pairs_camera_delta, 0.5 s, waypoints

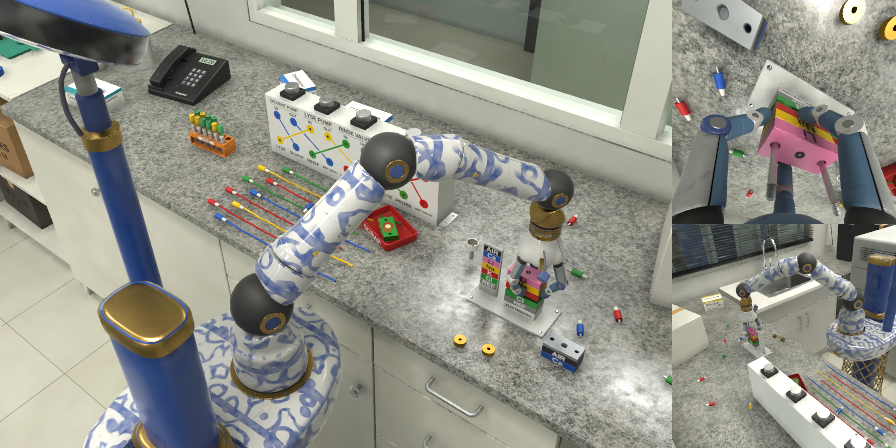R 403 128 1474, 4 76 65, -76 -39 51, 36, tips 0 -24 145, 23 14 146, -23 15 146. Base. Camera 2036, -5 -77 -64

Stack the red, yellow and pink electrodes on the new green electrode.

position x=+0 y=+6 z=+5 rotation rx=+0.1 ry=+0.0 rz=-0.1 grip=+1 thumb thumb_x=+0 thumb_y=-1 thumb_z=+0 index index_x=+1 index_y=+1 index_z=+0 middle middle_x=-1 middle_y=+0 middle_z=+0 | base forward=+0 left=+0 turn_left=+0.0
